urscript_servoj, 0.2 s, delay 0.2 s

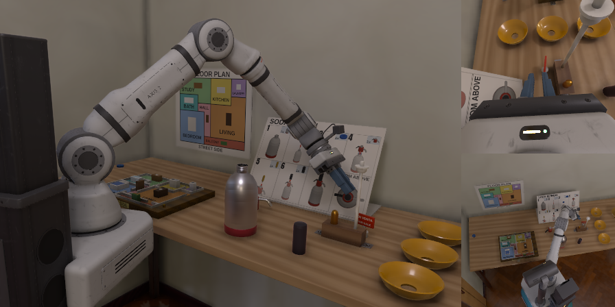R joints 47 44 89 -63 45 -69, 406 -585 117, -27 -64 -72, -92 39 0, 16. Torso joints 428. Base. Camera -632 -533 422, 94 26 -21, 27 -96 2
servoj([0.8278, 0.7599, 1.5598, -1.0931, 0.7927, -1.2051])
rq_move(218)
set_torso([0.428])
set_base([0.000, 0.000, 0.0000])

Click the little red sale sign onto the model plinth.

servoj([0.8697, 0.8489, 1.4690, -1.0679, 0.8748, -1.1324])
set_base([0.000, 0.000, 0.0003])
